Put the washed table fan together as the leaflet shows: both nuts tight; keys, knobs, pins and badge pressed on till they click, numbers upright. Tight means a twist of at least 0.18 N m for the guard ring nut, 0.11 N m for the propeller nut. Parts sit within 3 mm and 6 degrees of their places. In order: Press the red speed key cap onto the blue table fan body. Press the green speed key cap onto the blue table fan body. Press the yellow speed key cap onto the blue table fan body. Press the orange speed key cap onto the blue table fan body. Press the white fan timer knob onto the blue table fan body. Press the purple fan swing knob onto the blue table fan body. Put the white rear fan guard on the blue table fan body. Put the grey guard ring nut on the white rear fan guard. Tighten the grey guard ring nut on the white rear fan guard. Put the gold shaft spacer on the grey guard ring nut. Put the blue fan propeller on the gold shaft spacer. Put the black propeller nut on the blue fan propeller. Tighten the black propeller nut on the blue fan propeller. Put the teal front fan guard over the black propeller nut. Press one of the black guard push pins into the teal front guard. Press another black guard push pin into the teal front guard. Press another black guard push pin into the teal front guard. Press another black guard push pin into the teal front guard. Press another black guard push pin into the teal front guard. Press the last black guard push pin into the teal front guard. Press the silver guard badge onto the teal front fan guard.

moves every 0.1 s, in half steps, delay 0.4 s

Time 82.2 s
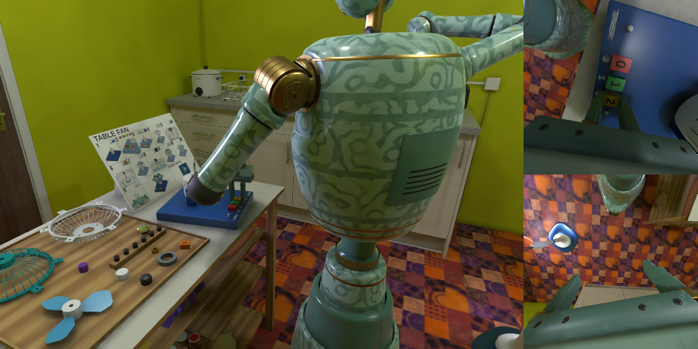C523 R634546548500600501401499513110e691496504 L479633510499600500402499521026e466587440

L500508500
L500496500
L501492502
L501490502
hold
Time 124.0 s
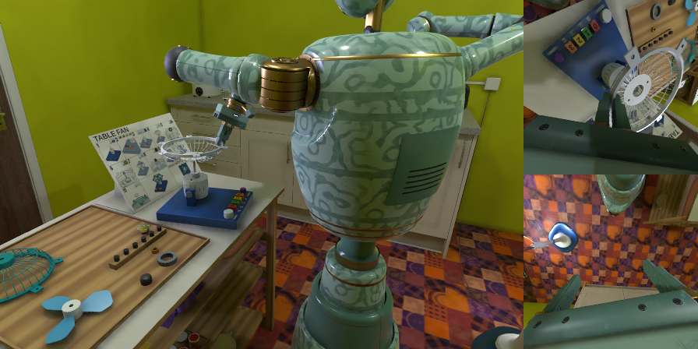C523 R633546549500600500401500513110e691496504 L463586526458588478422453459006e448517480

L501534497
L501518497
L500506500
hold
hold
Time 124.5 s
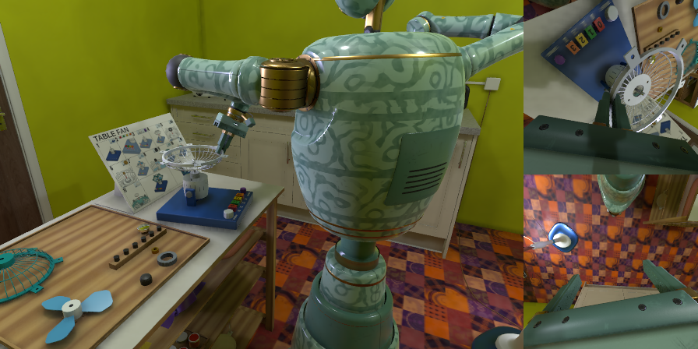C523 R633546549500600500401500513110e691496504 L463596526459588478422453458006e448524481

hold
L499504498
L499510498
L499518498
L502524499
L502526499e499526498
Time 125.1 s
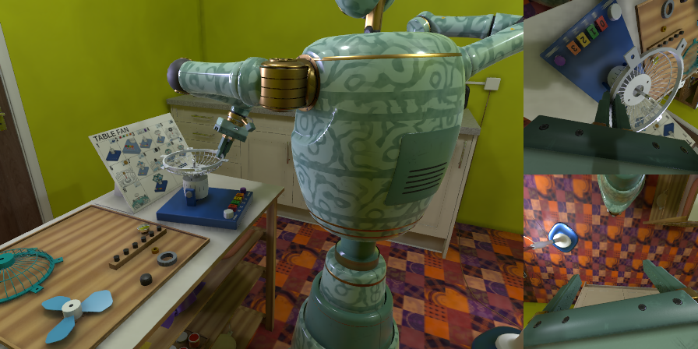C523 R633546549500600500401500513110e691496504 L463598526459588478422453458006e449524481

L502524499e498526496
L500514500e499512498
Le504500503
hold
hold
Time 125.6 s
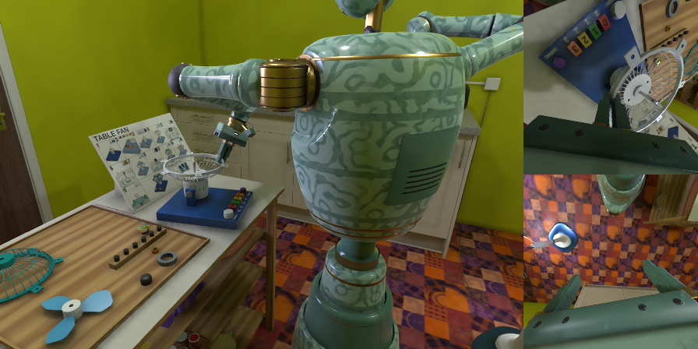C523 R633546549500600500401500513110e691496504 L463603526459588478422453458006e449529482

L499500498500500500517
hold
hold
hold
L502496499
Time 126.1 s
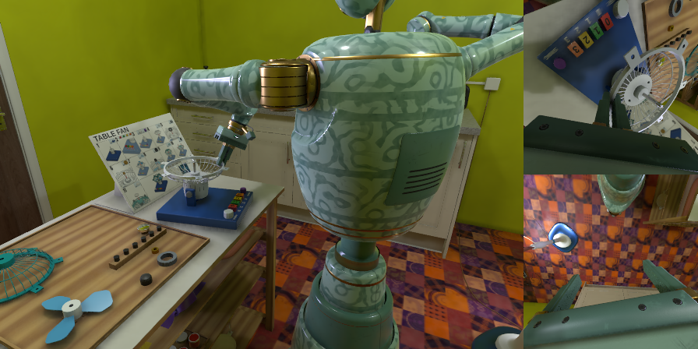C523 R633546549500600500401500513110e691496504 L463605526459588478422453458006e449530482

L509480504
L517460507500500500540
L524442495501498497540
L524434472502496495539
L511446441503494492500
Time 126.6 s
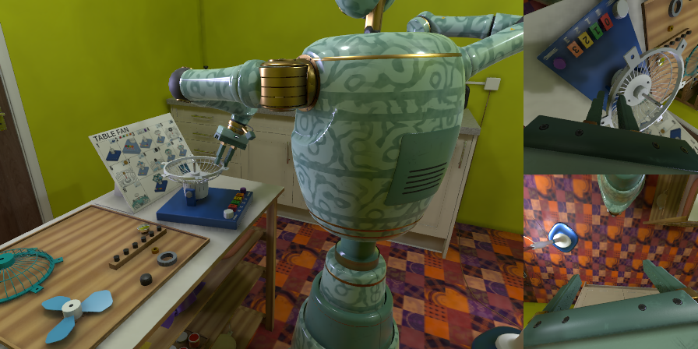C523 R633546549500600500401500513110e691496504 L463604526459588478422453458023e449529482

L499464413504492491500
L491476397505490488500
L489482394505490488500
L486492395505488488500
L480502398507488487500e463522373
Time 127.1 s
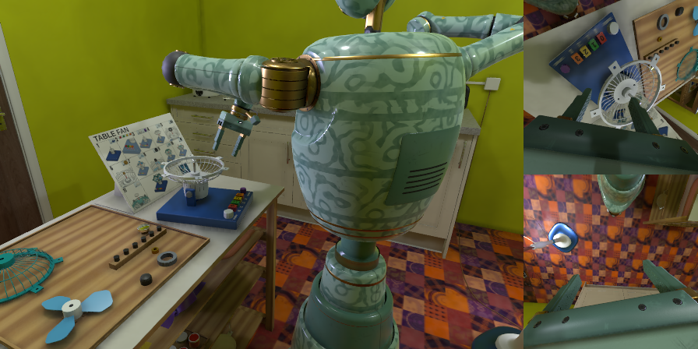C523 R633546549500600500401500513110e691496504 L467590516464591479421458454066e444518474

L471518403507488487500e475536365
L467532407505490488500e486532364
L462540414506490490500
L462548419508490489500
L459548422508490489500
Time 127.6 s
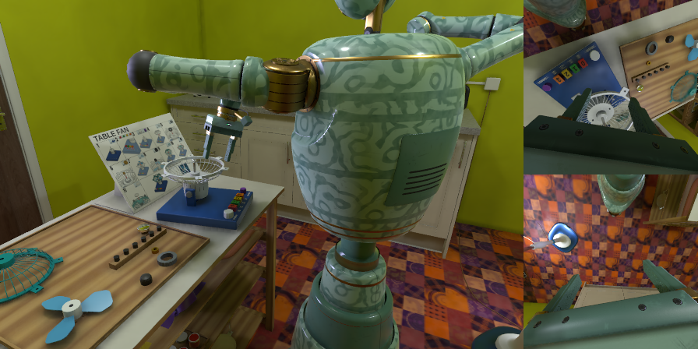C523 R633546549500600500401499513110e691496504 L463590489476596483422471444066e433521442

L457550423508490489500
L457550423509490491500
L457550423509490491500
L458550425509490491500
L456550426509492491500
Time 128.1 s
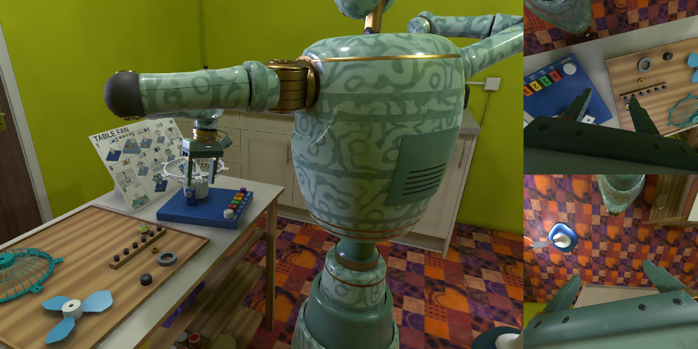C523 R633546549500600500401500513110e691496504 L453601469486598488425482437066e435526414

L457550423509492491500
L458550425508490494500e539502449
L466556441506492495500e523508470
L475560459506494495500e503502496
L487546478504498498500e490496512
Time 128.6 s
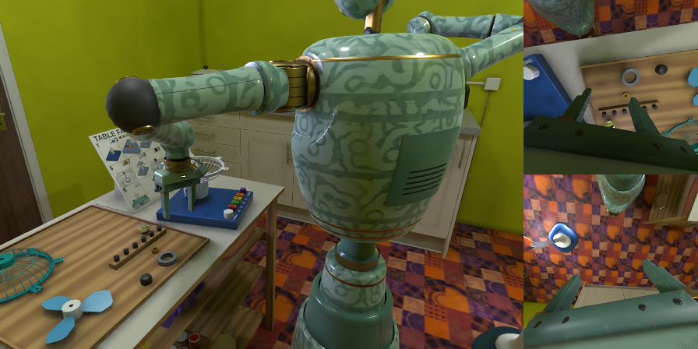C523 R633546549500600500401500513110e691496504 L440616447497600496430495429066e449526386

L496524493e490496512
L502510499e493496508
hold
hold
hold
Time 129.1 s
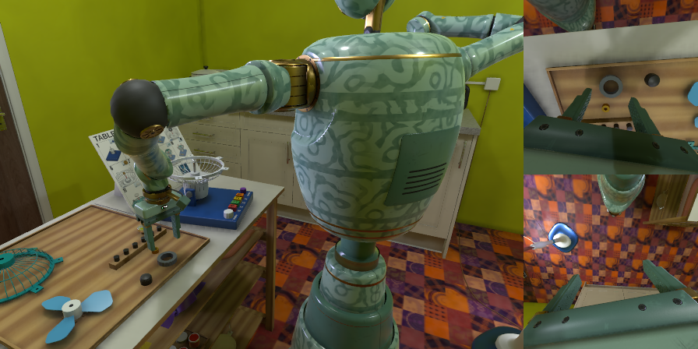C523 R633546549500600500401500513110e691496504 L435628437500600500433500426066e451527384

L498526501e483498524
L500552500e464502545
L500556500e464506549
L500542500e475508539
L502522499e486502521
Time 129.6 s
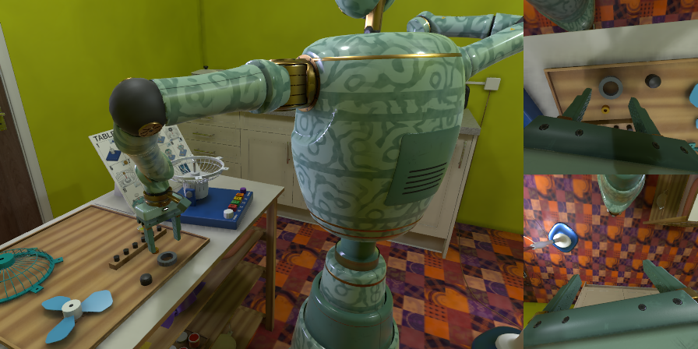C523 R633546548500600500401500513110e691496504 L435631437500600500433500426066e449526387

hold
hold
L500500500500498500460
L500500500500500500460
L500500500500500500460
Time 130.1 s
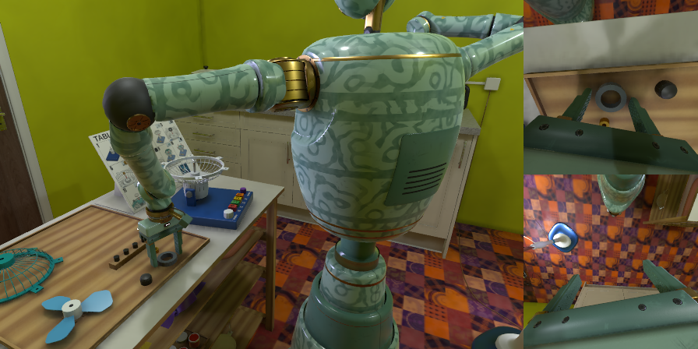C523 R633546549500600500401500513110e691496504 L435640437500600500433500426066e443527395

L500498500500500500490
L500498500500500500490
L500500500500500500490
hold
hold
hold
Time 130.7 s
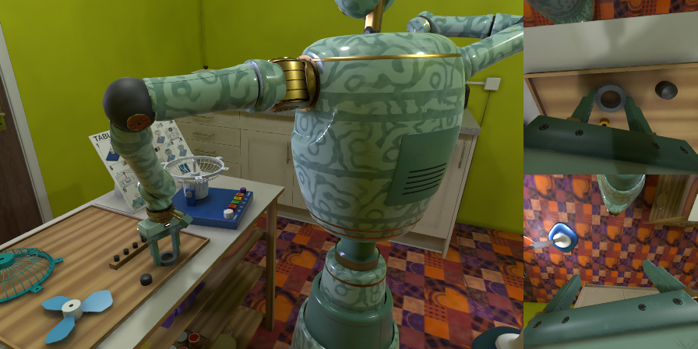C523 R633546549500600500401500513110e691496504 L435640437500600500433500426051e443527396

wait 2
L499476498
L500448500
L500422509500496500500
L501406520500490500500
L503402537499478498500
L504406554499468498500e508492489
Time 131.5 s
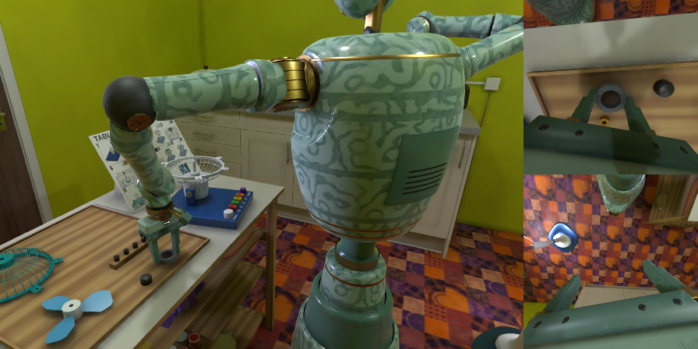C523 R633546549500600500401500513110e691496504 L434637437500600500433500426051e444526394

L506414566500466500500e494502510
L506420575500464500500e482506522
L507430581499464498500
L507440590499464498500
L509450598500464500500
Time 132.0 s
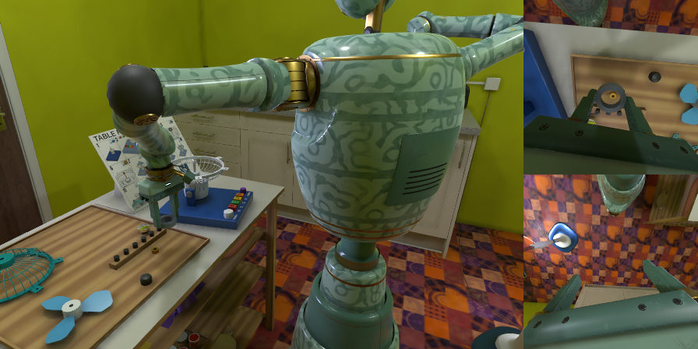C523 R633546549500600500401500513110e691496504 L435611448500600500450500413051e450522386

L509458603500464500500
L509460603500464500500
L511460602500466500500
L511462602500466500500
L509464603500464500500
